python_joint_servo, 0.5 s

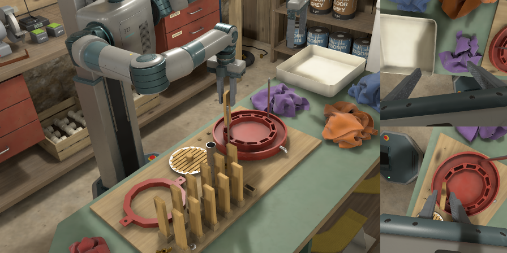R joints 98 24 -93 108 -83 89 -7, 547 -53 155, 0 0 -100, 100 1 0, 34. L joints 109 45 -97 83 102 -97 38, 666 340 257, 0 0 -100, 0 -100 0, 128. Torso joints 654. Base. Camera 1143 -1193 967, -46 68 -58, 86 51 -9
right.servo_j([1.705, 0.417, -1.618, 1.877, -1.452, 1.545, -0.122])
right.gripper.move(0.034)
left.servo_j([1.894, 0.789, -1.698, 1.456, 1.784, -1.698, 0.667])
left.gripper.move(0.128)
torso.move(0.654)
base.move(0.000, 0.000, 0.000)

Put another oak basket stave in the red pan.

right.servo_j([1.800, 0.446, -1.565, 1.827, -1.346, 1.622, -0.243])
